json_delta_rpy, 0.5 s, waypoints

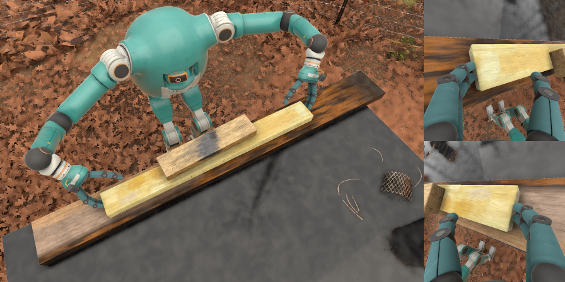R 535 -455 93, 50 50 -71, 29 -87 -40, 100, tips 0 -75 146, 12 42 153, -12 42 153. L 529 366 95, 48 -48 -73, -26 -88 41, 100, tips 0 75 146, 12 -42 153, -12 -42 153. Camera 1013 -264 1008, -46 22 -86, 46 89 -2

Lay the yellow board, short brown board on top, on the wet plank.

{"right": {"position": {"x": -27.2, "y": -32.9, "z": 80.4}, "rotation": {"roll": 0.7, "pitch": -0.3, "yaw": 0.8}, "grip": 1.00, "thumb": {"thumb_x": 0.0, "thumb_y": 0.2, "thumb_z": 0.1}, "index": {"index_x": 0.0, "index_y": 30.5, "index_z": -5.8}, "middle": {"middle_x": 0.0, "middle_y": 30.5, "middle_z": -5.8}}, "left": {"position": {"x": -28.4, "y": 32.1, "z": 80.5}, "rotation": {"roll": -0.8, "pitch": -0.2, "yaw": -0.6}, "grip": 1.00, "thumb": {"thumb_x": 0.0, "thumb_y": 0.2, "thumb_z": -0.1}, "index": {"index_x": 0.0, "index_y": -29.2, "index_z": -4.6}, "middle": {"middle_x": 0.0, "middle_y": -30.7, "middle_z": -5.5}}}
